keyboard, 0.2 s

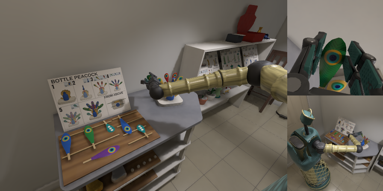R 64 406 869, -12 9 99, 54 -83 14, 43. Base. Camera 1376, 2 54 84, 100 -4 0

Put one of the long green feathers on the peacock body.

> d3 f3 w1 x9
